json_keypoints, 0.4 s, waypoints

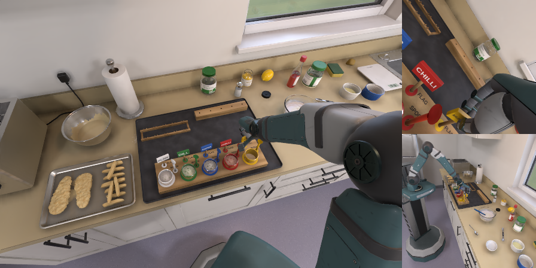R 455 360 98, 18 -11 -98, 53 85 0, 3, tips 15 36 124, 24 53 126, 6 57 125. Base. Head 40 55. Camera -4 220 738, 44 37 -82, 64 -77 0
{"arm": {"points": [433.2, 373.7, 215.4, 449.2, 350.3, 98.2, 461.5, 370.1, 98.3], "thumb": [14.7, 36.4, 124.4], "index": [24.0, 52.6, 125.9], "middle": [6.3, 56.8, 124.8]}, "base": [0.0, 0.0, 0.000], "head": [0.696, 0.954]}

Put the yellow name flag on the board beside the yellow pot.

{"arm": {"points": [445.4, 367.5, 216.2, 449.1, 352.2, 96.8, 462.2, 367.6, 97.0], "thumb": [15.7, 41.0, 123.4], "index": [23.3, 48.3, 124.7], "middle": [6.3, 55.7, 124.6]}, "base": [-0.1, 0.0, 0.000]}
